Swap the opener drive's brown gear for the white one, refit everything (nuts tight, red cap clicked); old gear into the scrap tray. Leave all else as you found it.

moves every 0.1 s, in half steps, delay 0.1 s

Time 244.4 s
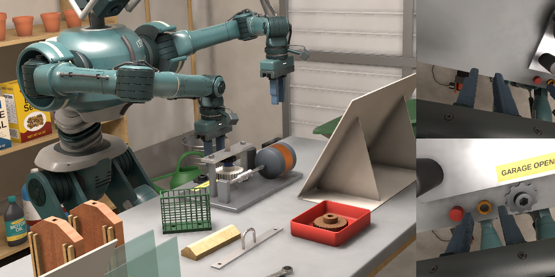C516 R498648703499600500437500422037e455576644 L546615738500600500436500423023e530566812

R500534500
R501530502
R501518502
hold
R500500500
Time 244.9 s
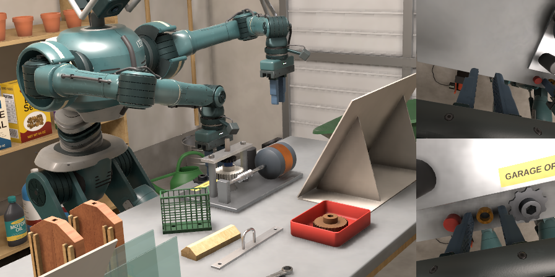C516 R498655703500600500437500422037e455579645 L546615738500600500436500423023e530566812

R500500500500500500462
hold
hold
hold
hold
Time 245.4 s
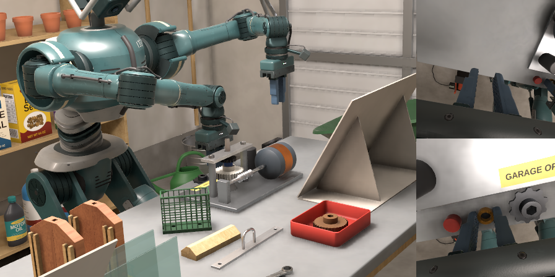C516 R498655703500600500437500422023e455580645 L546615738500600500436500423023e530566812

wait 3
R500482500
R500462500
R500440497
R501430492
R504426473
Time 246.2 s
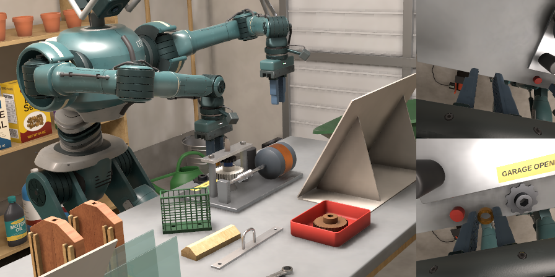C516 R498645702500600500437500422023e455576644 L546615738500600500436500423023e530566812

R508430455
R513436436
R516440423
R518442417
R517444415
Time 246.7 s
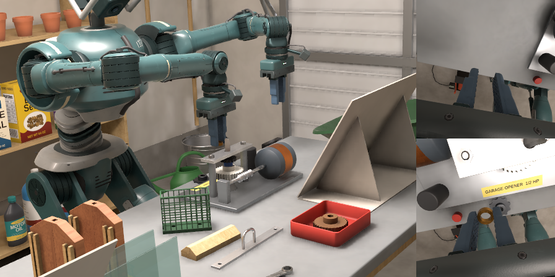C516 R501628687500600500437500422023e448567637 L546615738500600500436500423023e530566812

R517444415
R516446421
R513458433
R511472450
R506494469
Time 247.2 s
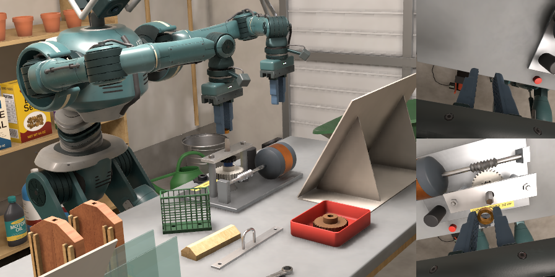C516 R505615668500600500437500422023e441562630 L546615738500600500436500423023e530566812

R503510485
hold
hold
hold
R501510502
R502520503502500499500
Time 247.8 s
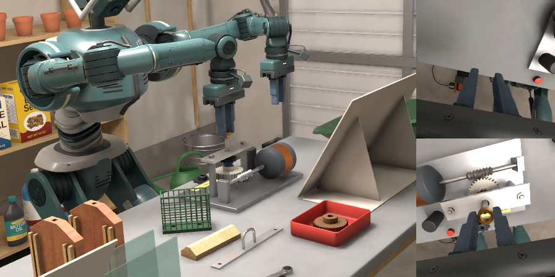C516 R506616664500600500437500422023e440562629 L546615738500600500436500423023e530566812

R501524502
R500518500
R500510500
hold
hold
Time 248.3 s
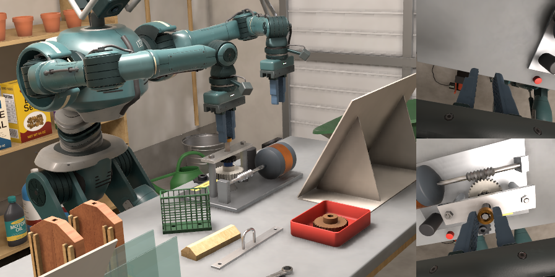C516 R506620665501600500437501422023e440564629 L546615738500600500436500423023e530566812

hold
R500516500
R500530500
R500534500
R502524499500500500515
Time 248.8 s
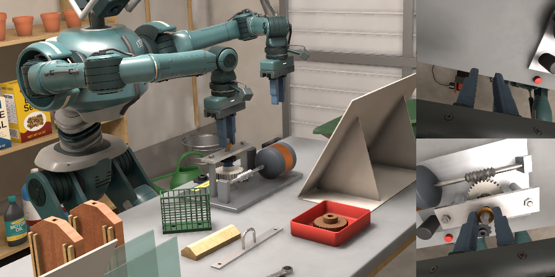C516 R506624665500600500437500422023e440566629 L546615738500600500436500423023e530566812

R500512500
R500504500
hold
hold
hold
R500482500
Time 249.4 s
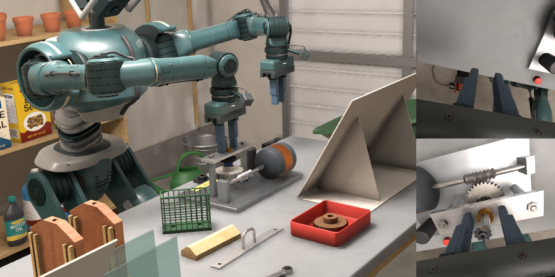C516 R506627665500600500437501422038e440568629 L546615738500600500436500423023e530566812

R500464500
R498448501
R497446502e497466505
R492466512
R485494522
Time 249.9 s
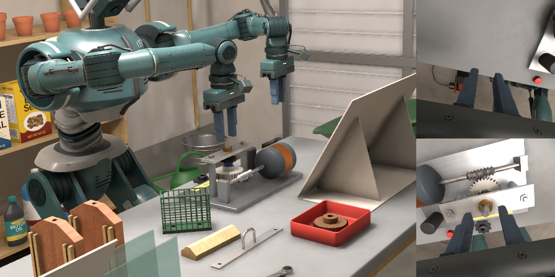C516 R506617665501600500437501422038e439563629 L546615738500600500436500423023e530566812

R476524537
R467544549
R461558560
R459564564
R460564565
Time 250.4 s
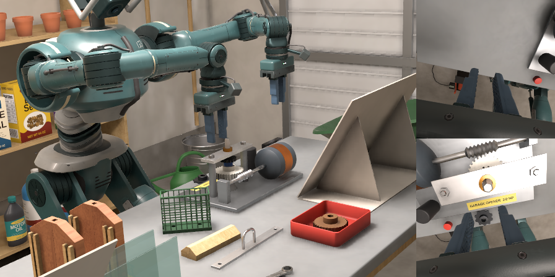C516 R499624675501600500437500422038e440564629 L546614738500600500436500423023e530566812

R460564562
R467564552
R474564538
R486552521
R493538508
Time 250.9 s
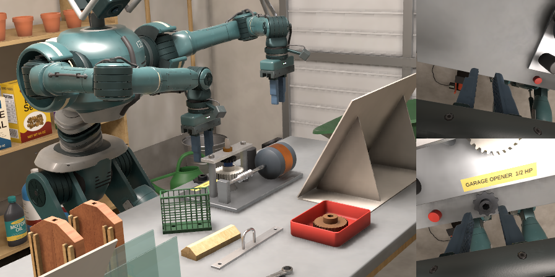C516 R489641690500600500437500422038e444572632 L546614738500600500436500423023e530566812

R498520501
hold
hold
hold
R500514500
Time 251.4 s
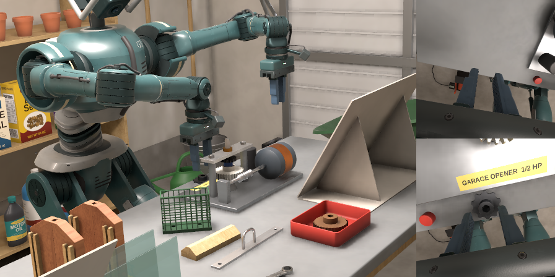C516 R489646691500600500437500422038e445575632 L546615738500600500436500423023e530566812

R500530500
R500538500
R499532498500498500500
R500518500
R500506500
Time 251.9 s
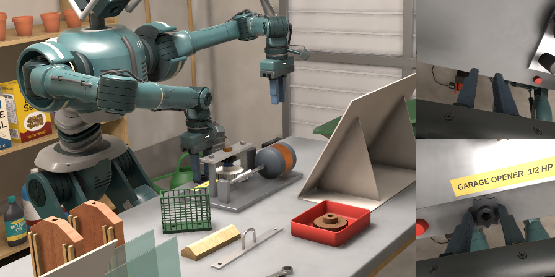C516 R488653691500600501438501422038e445579632 L546615738500600500436500423023e530566812

hold
R500500500500500500462
hold
hold
hold
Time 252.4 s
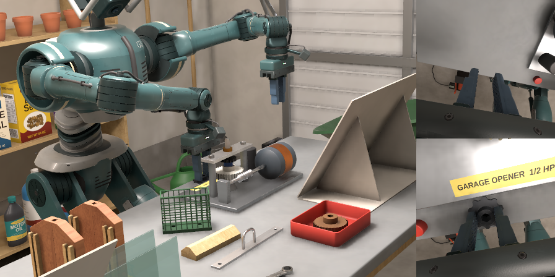C516 R489653691500600501438501422023e445579633 L546615738500600500436500423023e530566812

hold
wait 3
R499482498
R499460498
R500440500
R501428502e497454500
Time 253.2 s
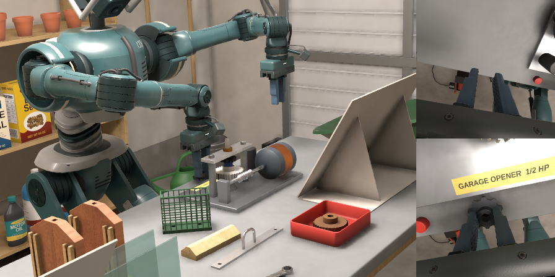C516 R488649691500600500438501422023e445577632 L546615738500600500436500423023e530566812

R502422499
R503420495
R511426481
R523430464
R536438446
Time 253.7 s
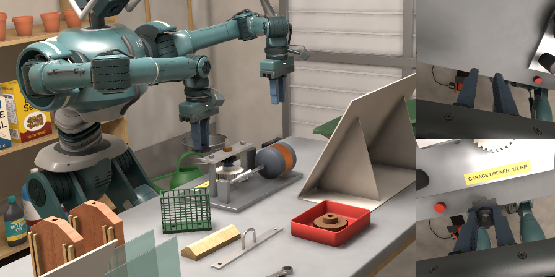C516 R490630689500600500438501422023e443566631 L546615738500600500436500423023e530566812

R546448433498502501500
R551452423
R550456424
R541464436
R531476452
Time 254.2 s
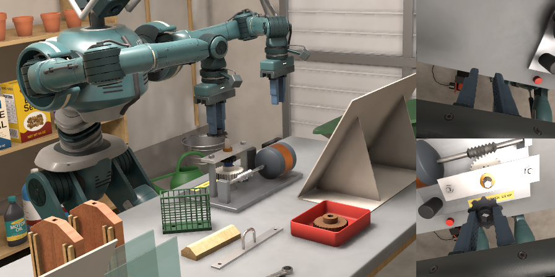C516 R501616672500600500437500422023e440561629 L546615738500600500436500423023e530566812

R520496471
R509512485
R503514495
hold
hold
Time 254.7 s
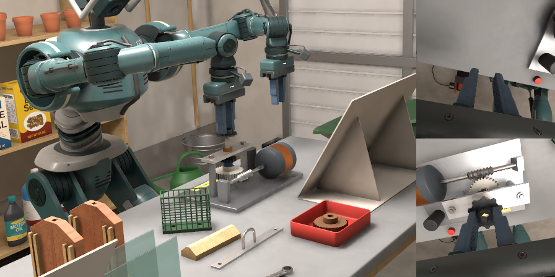C516 R506615664500600500437500422023e440562629 L546615738500600500436500423023e530566812

hold
R498508501502502499500
R498516501502504499500
R498520501
R500518500
R500510500
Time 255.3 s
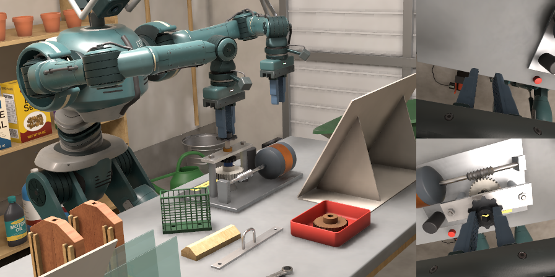C516 R506617665500600501436501423023e440563629 L546615738500600500436500423023e530566812

hold
hold
R500510500
R500520500
R500522500
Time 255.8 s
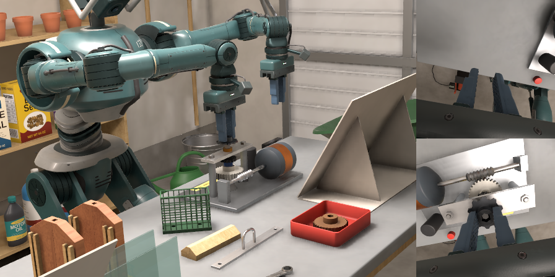C516 R506620665501600500436501423023e440564629 L546615738500600500436500423023e530566812

R500518500500500500515
R498510501
hold
R500500500
hold
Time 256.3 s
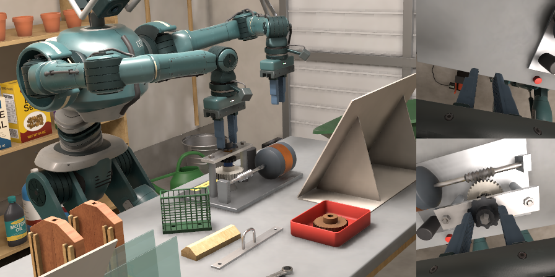C516 R506623665500600500436501423038e440566629 L546615738500600500436500423023e530566812

hold
R500478500
R500458500
R500454510
R499468524
R500494548e519488521
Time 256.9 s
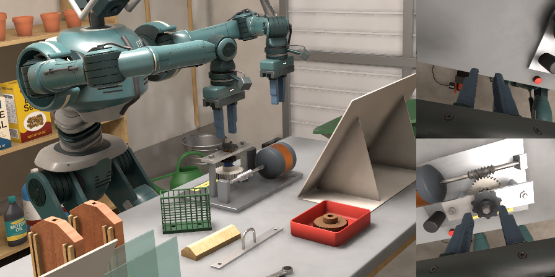C516 R506616666501600500436501423038e440563629 L546614738500600500436500423023e530566812

R500522574e531498529
R501538591
R500542600
R498546604501500502500
R500546605
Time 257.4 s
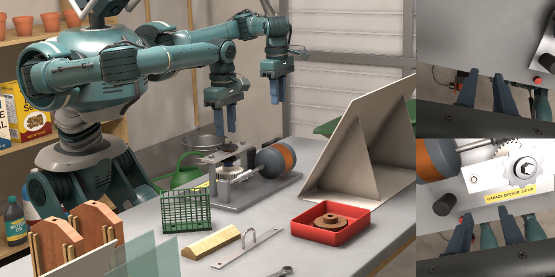C516 R506623687500600500436500423038e448563637 L546614738500600500436500423023e530566812

R502546601500498500500
R501550597
R500562574
R501572546
R501564520
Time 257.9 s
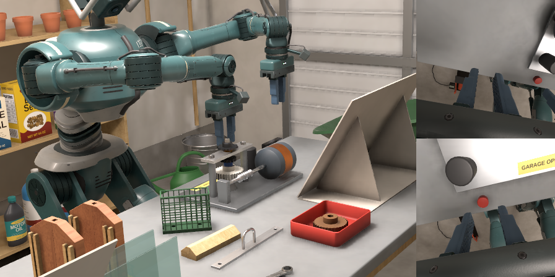C516 R506637711500600500437500423038e459570652 L546615738500600500436500423023e530566812

R501548507
R501526502
R500508500
hold
hold
R499510498
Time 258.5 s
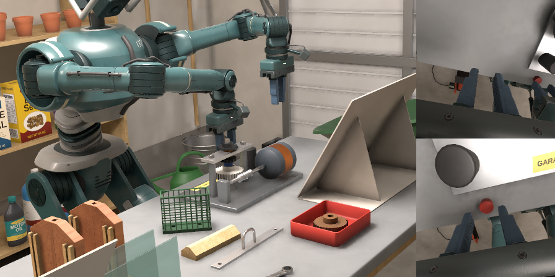C516 R506646713500600500437500423038e461576655 L546615738500600500436500423023e530566812

R499522498
R499530498
R500528500
R500526500
R500522500
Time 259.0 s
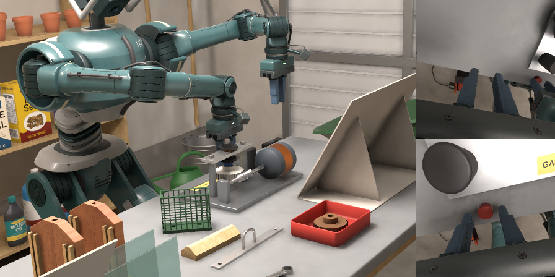C516 R506651712500600500437500423038e461579655 L546615738500600500436500423023e530566812

R500514500
hold
hold
R500500500500500500462
hold
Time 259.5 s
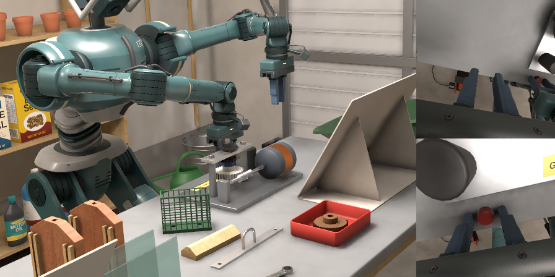C516 R506654712500600500437500423038e461580655 L546615738500600500436500423023e530566812

hold
hold
hold
hold
R500480500
R500460500
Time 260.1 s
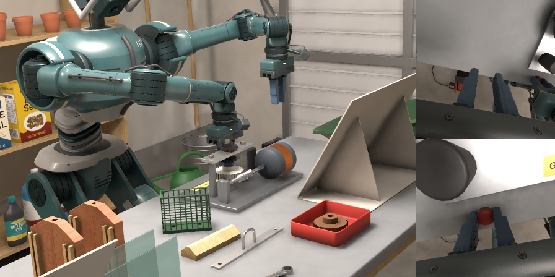C516 R506654712500600500437500423023e461580655 L546615738500600500436500423023e530566812

R500440500
R500430497
R498426488
R498428476
R500436452
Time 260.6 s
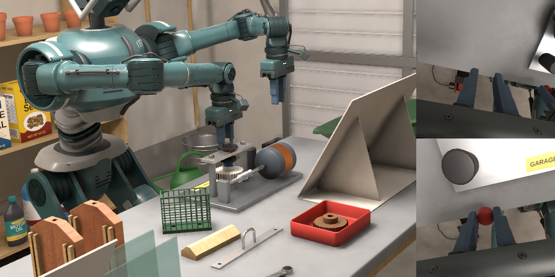C516 R506639711500600500437500423023e460572653 L546615738500600500436500423023e530566812

R502444429
R501452412
R500458408
R499460406
R499460406
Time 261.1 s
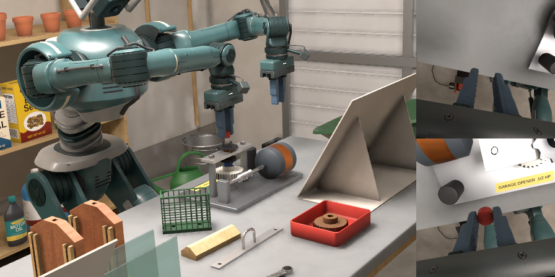C516 R506624693500600501436501423023e451565641 L546615738500600500436500423023e530566812

R501460405
R500462408
R500470423
R499482442e475488482
R500498464
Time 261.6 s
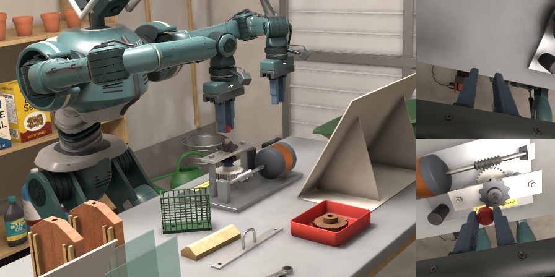C516 R506615669500600501436501423023e441562631 L546614738500600500436500423023e530566812

R501512482
hold
hold
hold
R501510502
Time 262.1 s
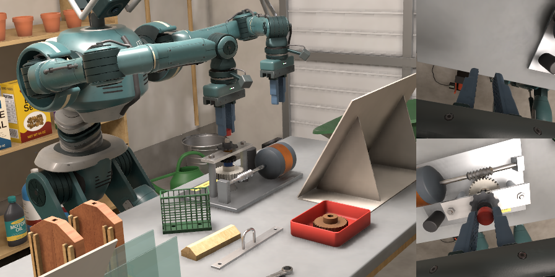C516 R506615664500600500436500423023e439562629 L546614738500600500436500423023e530566812

R501520502
R500522503
R500518503
hold
R500504500
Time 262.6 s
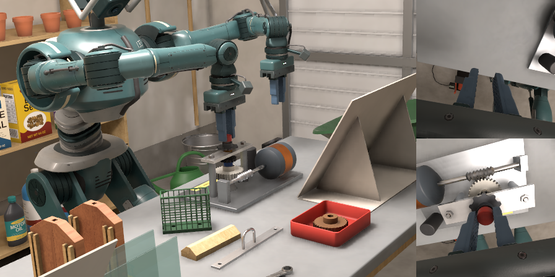C516 R506620665500600500437500423023e440564629 L546614738500600500436500423023e530566812

hold
hold
R500504500
R500508500
R500512500
R500514500
R500516500
R500514500
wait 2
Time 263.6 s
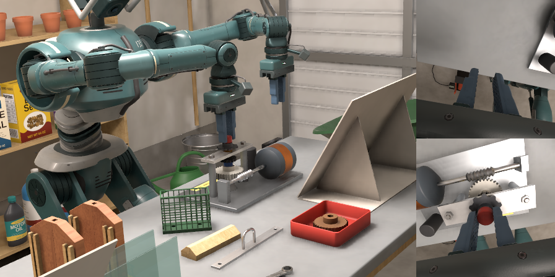C516 R506620665500600500436500423023e440564629 L546614738500600500436500423023e530566812

R500510500
R500504500
R500500500
R500496500
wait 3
R500498500
R500500500500500500515
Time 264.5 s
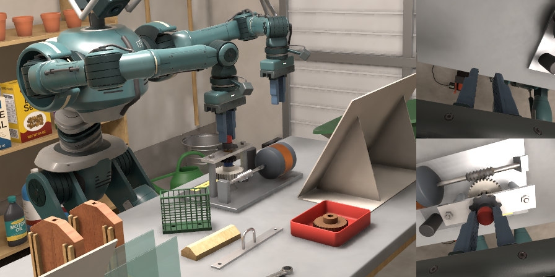C516 R506620665500600500437500423023e440564629 L546614738500600500436500423023e530566812

hold
hold
hold
hold
hold
R500484500
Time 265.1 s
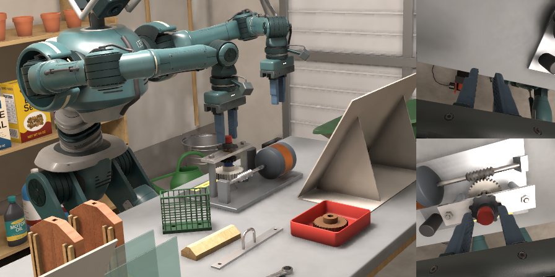C516 R506620665500600500437500423038e440564629 L546614738500600500436500423023e530566812

R496466498500500500540
R487460493500500500540
R473470483500500500539
R455486469
R435500457
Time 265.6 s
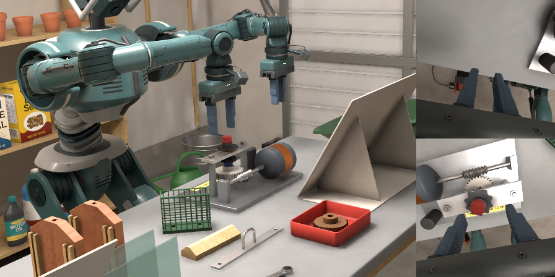C516 R502613662500600500437500423063e437561628 L546615738500600500436500423023e530566812

R423508449
R418512445500500500500
R417512444e408504458
R415510442
R415510445
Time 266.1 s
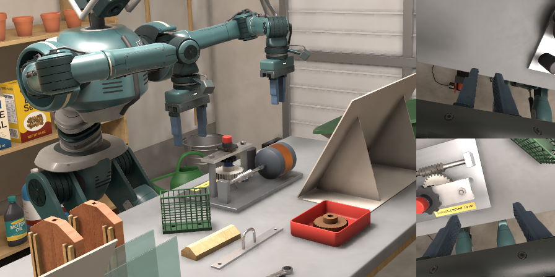C516 R481615649501600500436500423079e417562616 L546614738500600500436500423023e530566812

R416512447
R420510448
R428508452
R446506464
R466504476
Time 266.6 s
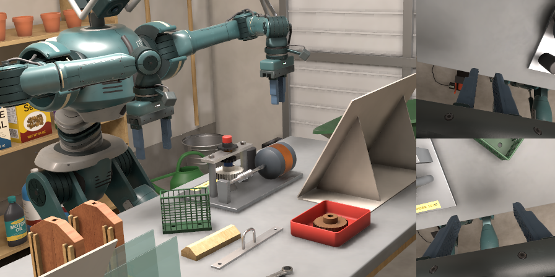C516 R461617635501600500437501423079e392566610 L546614738500600500436500423023e530566812

R483502488
hold
hold
hold
hold
